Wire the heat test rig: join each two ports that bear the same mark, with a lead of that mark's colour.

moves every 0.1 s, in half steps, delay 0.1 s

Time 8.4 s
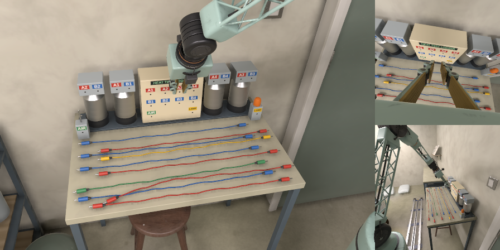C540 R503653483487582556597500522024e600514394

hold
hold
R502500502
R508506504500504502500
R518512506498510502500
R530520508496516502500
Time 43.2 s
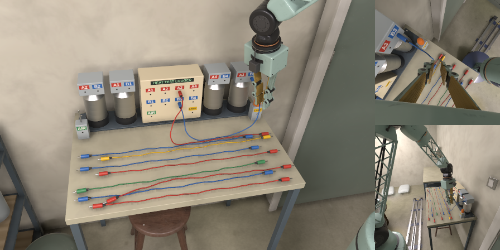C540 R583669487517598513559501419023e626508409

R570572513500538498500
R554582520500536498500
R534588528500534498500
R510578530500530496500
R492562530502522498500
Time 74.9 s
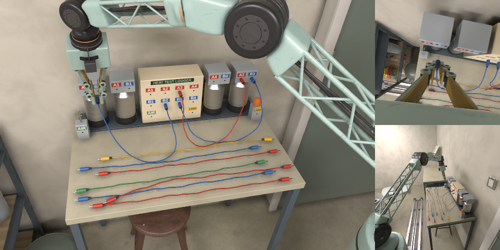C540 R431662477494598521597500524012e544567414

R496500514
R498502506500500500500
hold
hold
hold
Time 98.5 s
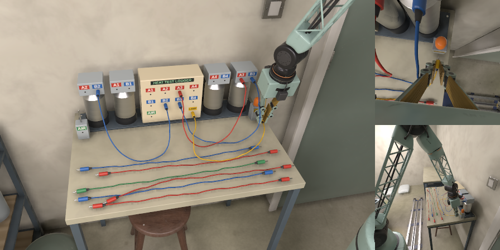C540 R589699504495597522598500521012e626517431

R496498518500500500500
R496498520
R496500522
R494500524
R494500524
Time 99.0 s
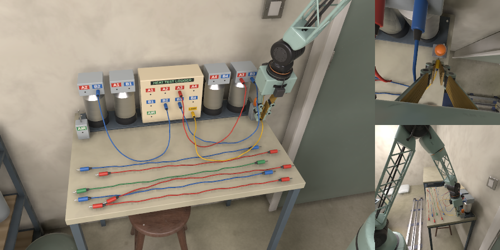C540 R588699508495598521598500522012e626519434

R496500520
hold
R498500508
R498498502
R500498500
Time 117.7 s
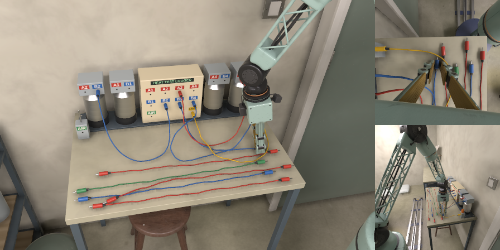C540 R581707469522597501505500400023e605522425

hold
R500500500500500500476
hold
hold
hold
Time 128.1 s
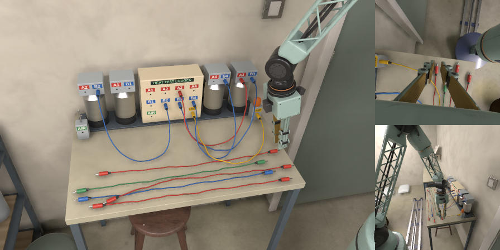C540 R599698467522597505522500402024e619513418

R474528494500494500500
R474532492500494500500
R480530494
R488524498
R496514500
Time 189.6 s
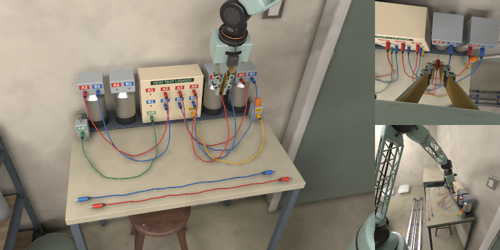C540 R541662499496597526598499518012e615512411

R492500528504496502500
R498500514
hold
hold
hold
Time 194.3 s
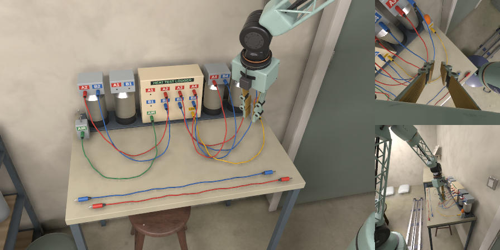C540 R568669467515597520575502434023e623506397

R536550450496538500500
R536550450496538500500
R538552450496538500500
R538554450496538500500
R540554448496536500500
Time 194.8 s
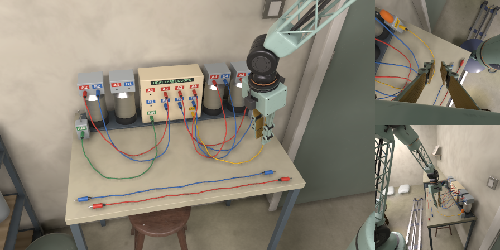C540 R578683454520597512547502412023e619507399

R540554448496534500500
R536548452496530500500
R528540460496524500500
R520528470498514500500
R514518482498506500500
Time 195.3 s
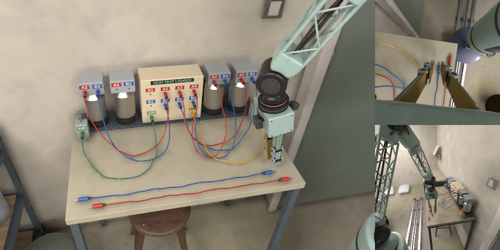C540 R588697441522597505520501402023e614510403

R508508492
hold
hold
R500500500
hold
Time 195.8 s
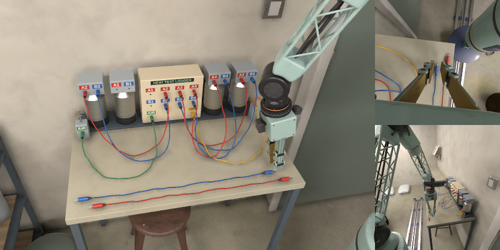C540 R589698440522597504519500402023e613510403

hold
R490510496
R480518494
R474528494500498500500
R476530496
R480530496
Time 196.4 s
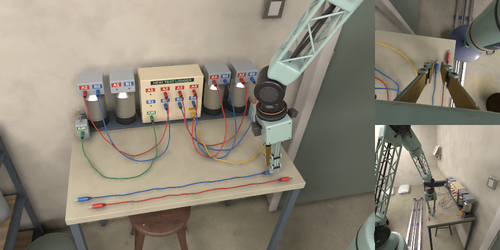C540 R586701438523597504520500402023e608513405

R488524496
R494514498
R498506500
hold
hold
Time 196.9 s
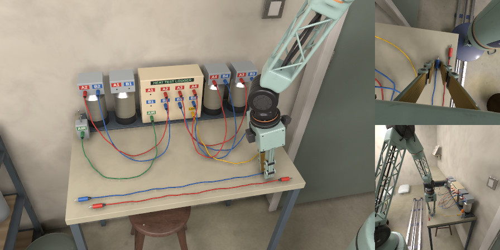C540 R583707438522597505520500402023e603516407

R500500500
R500500500500500500476
hold
R500500500
hold
hold
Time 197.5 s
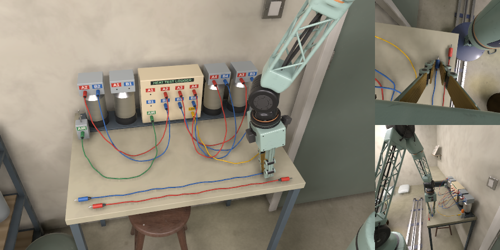C540 R583707438522597504520500402013e603516407

hold
R500498500
R500486500
R498470502500498500500
R488450506500490500500
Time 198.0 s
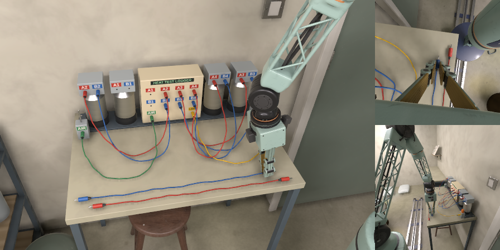C540 R583706438522597504520500402012e604516406

R476434510500484500500
R458422514500478498500
R440418518500472498500
R428420521500468498500
R420424523500466500500
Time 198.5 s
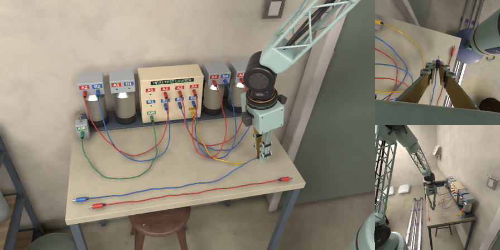C540 R572685441521597509539500408012e614508395

R414432521500464500500
R408440519500464500500
R402448521500464502500
R400452521500464502500
R398460521502462502500
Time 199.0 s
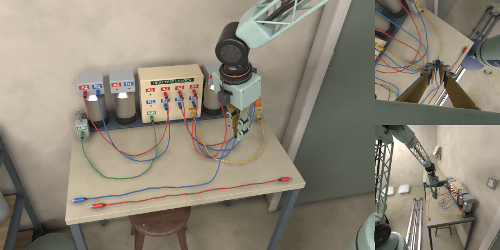C540 R548668447518597514567499426012e611509392

R394468519502462502500
R392478519502462504500
R388486521500462504500
R388494525500462504500
R388506529502460504500
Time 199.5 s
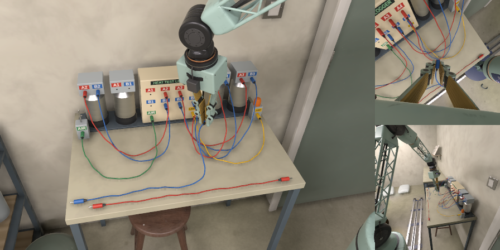C540 R523661451513597519586498450012e601513393

R392518531502460504500
R396528535502462504500
R404542543502464506500
R414552551502464506500
R425560561502464506500
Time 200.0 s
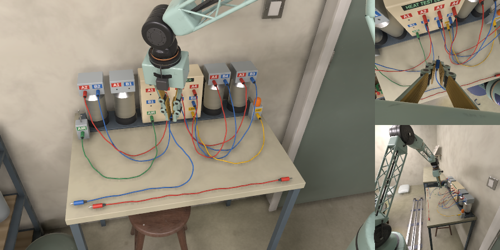C540 R495666460507598521598497482012e583525400

R439566572502464506500
R455566580502466506500
R467558586502470506500
R477542580502476504500
R485524570504482504500
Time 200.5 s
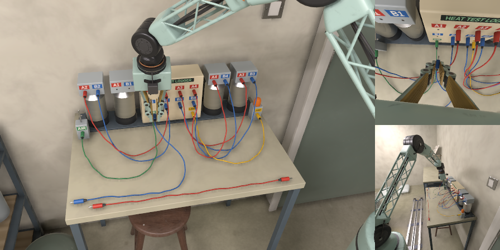C540 R479683482498598521599499515012e570541416

R492512550504490504500
R496506532
R496504514
R498500504
hold
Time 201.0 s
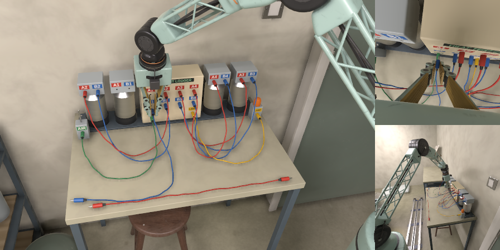C540 R477685491495598522598500521012e569543420

hold
hold
R498500508500498500500
R498500514
R498500518
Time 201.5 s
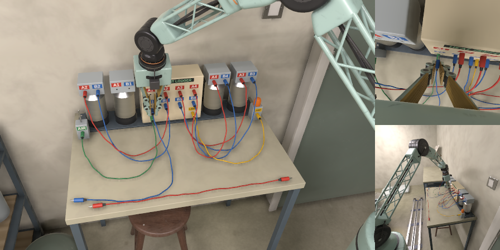C540 R477685492495597522598500522012e569543421

R496500518
R496500520
R496502522
R494500526502500500500
R494502526
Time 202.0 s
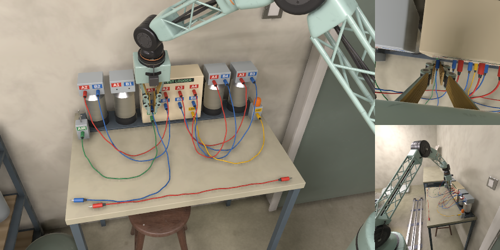C540 R476685497495598521598500522012e568546424

R494502522
hold
R498500506
R500500500
R500500498
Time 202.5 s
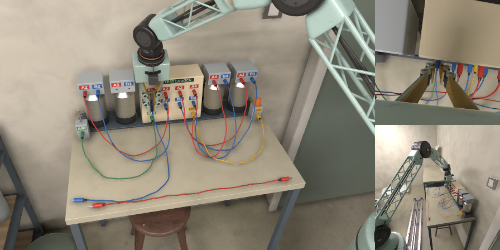C540 R476685498495598521598500522012e568547425

hold
hold
R500500502500500500511
hold
hold
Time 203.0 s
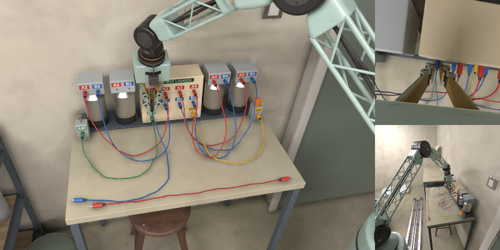C540 R476685498495598522597500522013e568546424

R500500500
hold
hold
R500492498
R502480496
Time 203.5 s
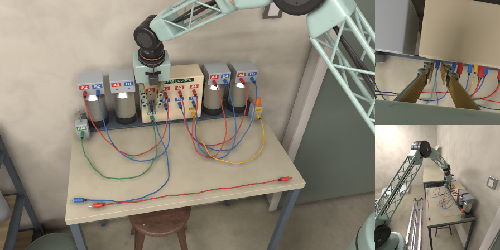C540 R476684498495597522597500522024e568546424

R498464484500496500500
R492450470500488500500
R480448448500480498500
R469458426500472498500
R455478412500464500500
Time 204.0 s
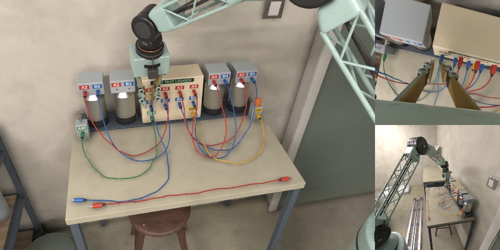C540 R472673487492597521593500536024e571539416

R449490408500462500500
R449502410498462500500
R449516412498462500500
R451520416498462500500
R451522418498462500500
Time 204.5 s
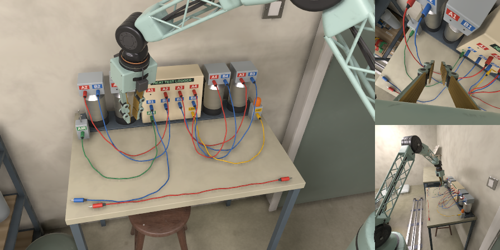C540 R460673465486597519577499564024e569538407

R451526422496462502500
R451528422496462502500
R453530422498462502500
R453532422498462502500
R453534424498462502500
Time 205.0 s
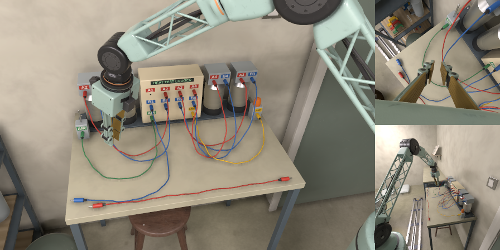C540 R447681443482597513550498587024e562541399

R451538424498462502500
R449536420496462502500
R449536418496462502500
R447538418498464502500
R449536416498464502500
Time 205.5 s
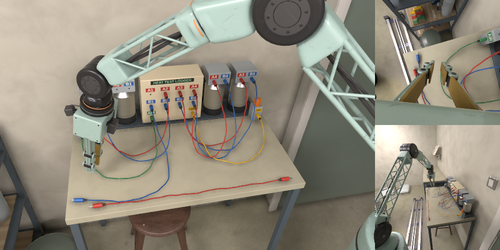C540 R432691419479598504514499599024e550550391

R451532424498468502500
R461526436498476502500
R470518452498484504500
R480512468498492504500
R488506484
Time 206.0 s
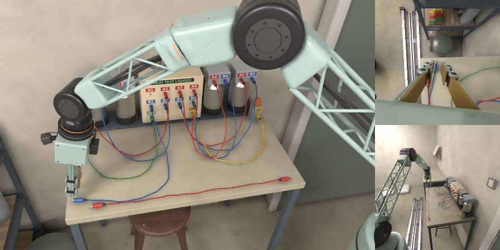C540 R423697404478598500494499600024e543557385

R494502492
hold
hold
hold
hold
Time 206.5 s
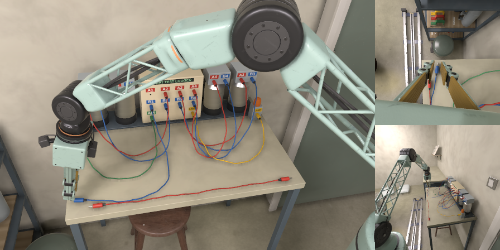C540 R422698402477597499494500600024e542558384

R510510502
R518520502500498500500
R524528502
R526530502
R520528502
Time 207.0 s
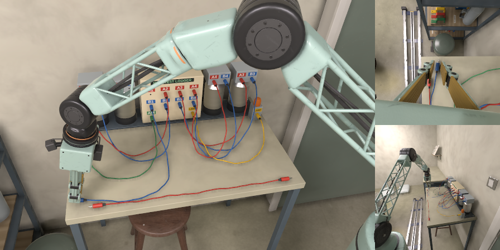C540 R426702403477597499493500600024e543557385

R512524502
R506516500
R502508500
hold
R500500502500500500476
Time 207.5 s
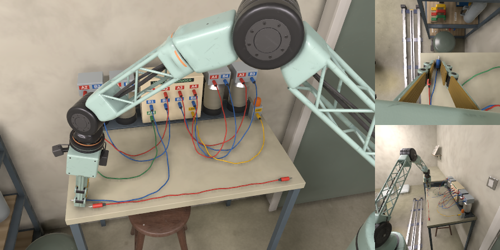C540 R428707403477597499493500600024e543557386

hold
R500500500
hold
hold
hold
R500492500
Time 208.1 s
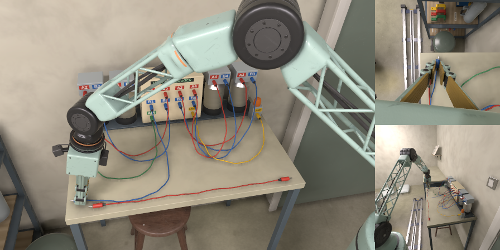C540 R428707403477597499493500600012e543557386

R500480500
R504460506500506498500
R508444514500516498500
R514432528500524500500
R524428544500532500500
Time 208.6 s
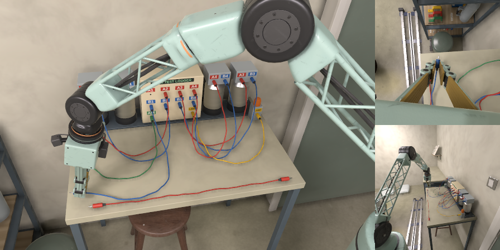C540 R430695406477597501503500600012e548551385

R530432558500536498500
R533440564500536498500
R533452566500536498500
R535458568500538498500
R535462568502538498500
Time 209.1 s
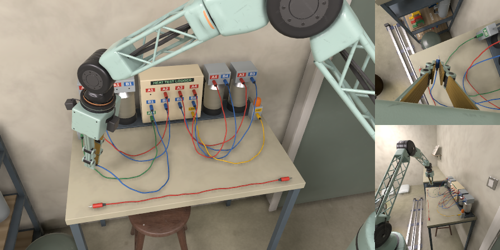C540 R438681421478597507533501594012e556543389

R535466568502536498500
R535470568502536498500
R535474570502538498500
R535472572502538498500
R533474572502538498500
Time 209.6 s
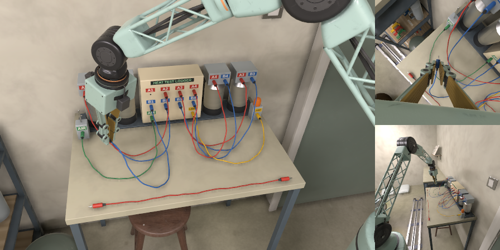C540 R447672440482597514564501577012e563539395

R531478574502536498500
R529478576502536498500
R529478578502538498500
R527478582502538498500
R523482586502536498500
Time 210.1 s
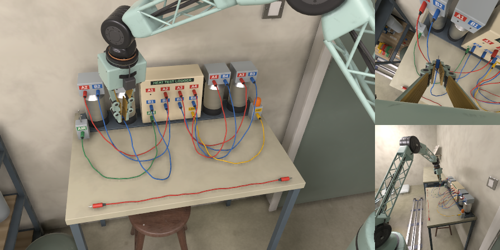C540 R456666461488598519586501550012e566538403

R517486590502536500500
R509488586502532500500
R501490574502526500500
R498498558504518498500
R496498538
